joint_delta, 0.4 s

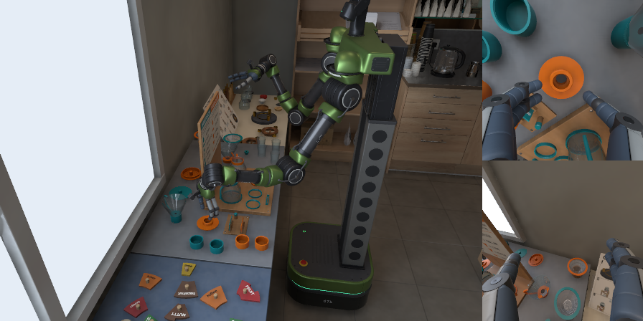R joints 23 22 127 82 -103 71, 597 -219 397, 85 40 -34, 42 -91 0, 126, tips 0 -75 146, 12 74 147, -12 74 147. L joints 33 29 79 39 -96 111, 597 469 71, 0 0 -100, 71 -70 0, 62, tips 0 40 145, 12 -39 147, -12 -39 147. Torso joints 573. Base. Camera 248 1663 1075, 14 -84 -52, -99 -16 -1

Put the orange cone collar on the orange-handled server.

Rt500500500 L500493451494544462488t500494500i500506500m500506500 B500500500
